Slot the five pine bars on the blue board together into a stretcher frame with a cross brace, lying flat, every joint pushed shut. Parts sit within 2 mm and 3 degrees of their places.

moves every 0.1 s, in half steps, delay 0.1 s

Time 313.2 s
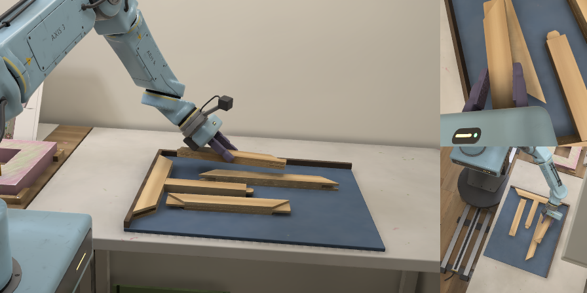C519 R514606528576563485481499402036e447517486

R497502397500494500500
R496500398500494500500
R496500398500492500500
R496500398500492500500
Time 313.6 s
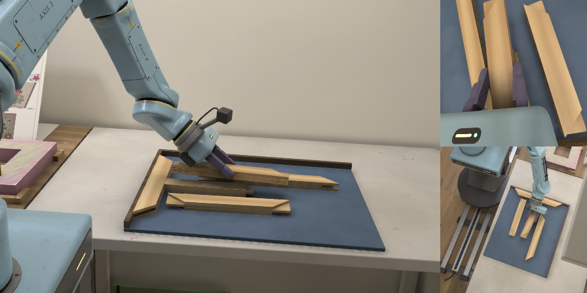C519 R513606505577563489486499401036e443505481

R497500397500494500500
R497502402500494500500e509478482
R497504402499494498500e533478477
R498516417500494500500
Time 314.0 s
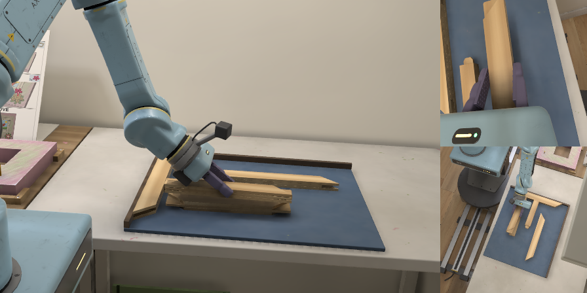C519 R512606483577563493492499400036e442498477

R499534447
R500540476
R499522494
hold
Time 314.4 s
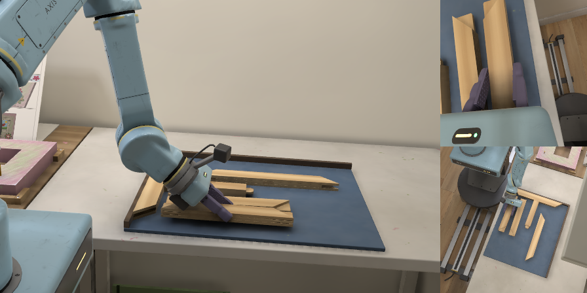C519 R512612473577563495494499400036e449500477

hold
R489508501
R479516499
R478512500
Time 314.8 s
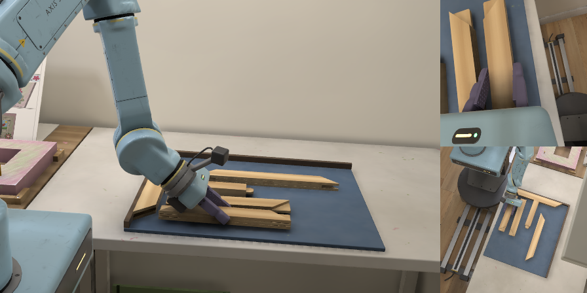C519 R510614473577563495494499400036e449501478

R479504501498500501500
R474500501
R470500503
R470500503
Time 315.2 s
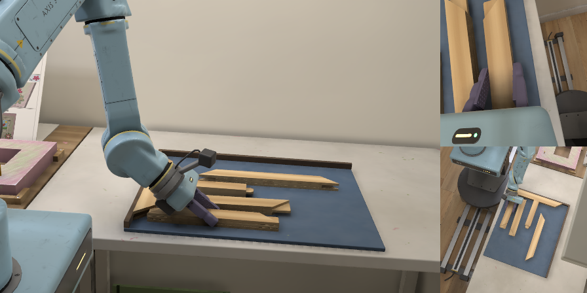C519 R505614473577563495494499400036e446502479

R472500502
R478500500
R485500501
R494500501
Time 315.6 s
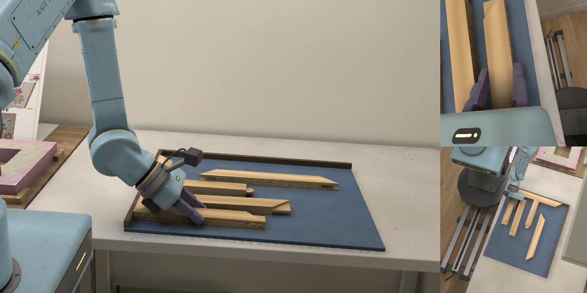C519 R500614473577563495494498400036e442502480

hold
hold
R498500501500500500510
R498500501500500500505
hold
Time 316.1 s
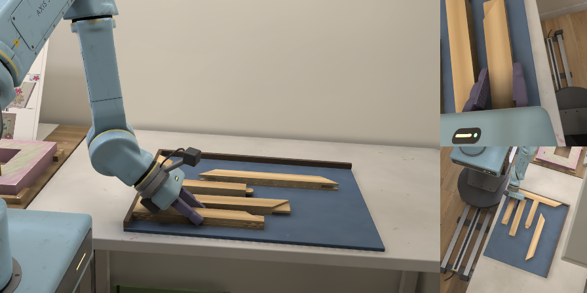C519 R499614473577563495494498400038e442502480

hold
R499490498
R496470495
R501458506e483462477
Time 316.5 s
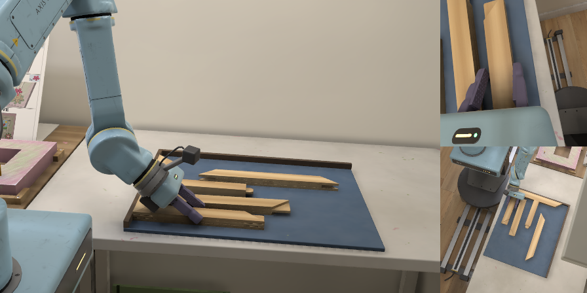C519 R499613473577563495494498400041e442501479

R516458528501498502503e485464478
R532468549501496502506
R545486561501496502500
R546506554498496501500
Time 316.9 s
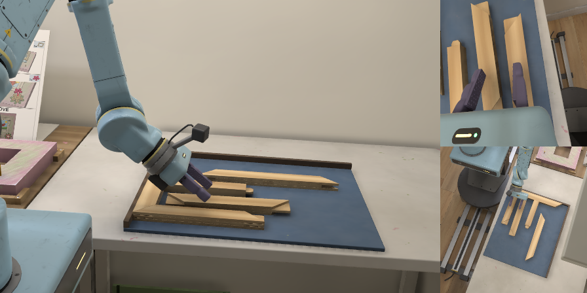C519 R503605480577564496496499400047e439494475

R538522533
R525524515500498500500
R510512506
hold
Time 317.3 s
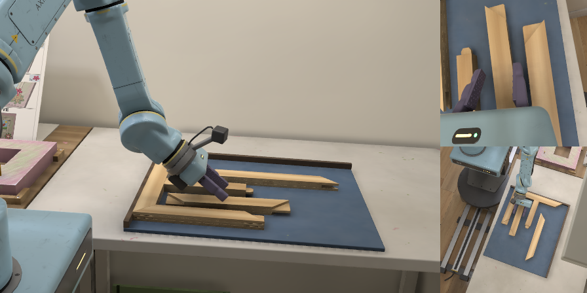C519 R511609487576564497498498400047e443499478

hold
R500500500
R504508500
R512522501
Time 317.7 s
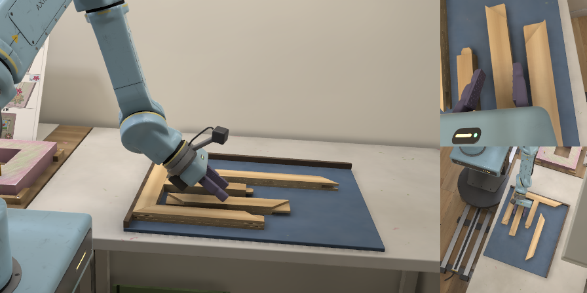C519 R511609487576564497498498400047e444499478

R512528503
R509526505
R505516506
hold
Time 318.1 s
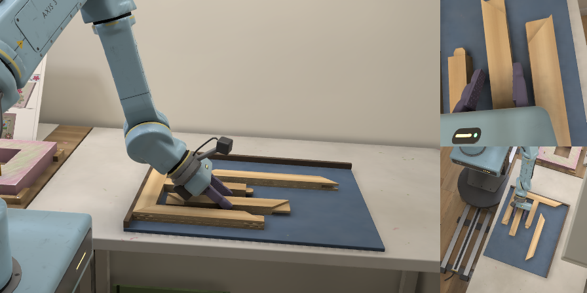C519 R513614488576564497498498400047e446504480

hold
R499500498502500499460
R500500500502500499460
R502500499500500500460
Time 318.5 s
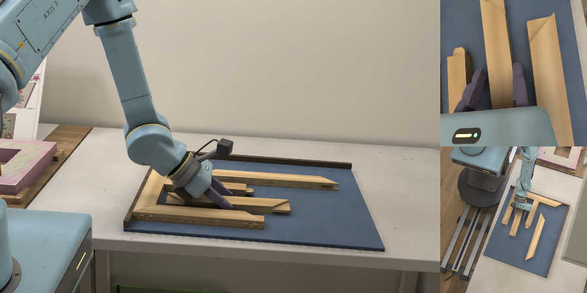C519 R513615488577564498498499400041e447505480

R502500499500500500464
R500500500
hold
hold
hold
